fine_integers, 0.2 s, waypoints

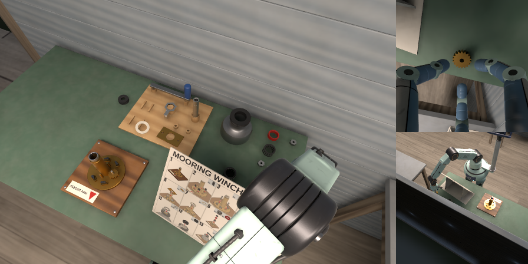R 488 -263 59, -4 -5 -100, 97 -26 -3, 45, tips 0 -30 146, 26 15 146, -26 15 147. Base. Camera 144 -36 867, 48 18 -86, 40 -92 4
48783,-26342,5908,24805,19076,-1010,4458,0,-3017,14634,2618,1524,14641,-2632,1523,14652,0,0,0

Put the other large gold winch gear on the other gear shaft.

48783,-26342,5308,24743,19058,-1014,4502,0,-3071,14633,2639,1538,14644,-2605,1491,14641,-49,34,1
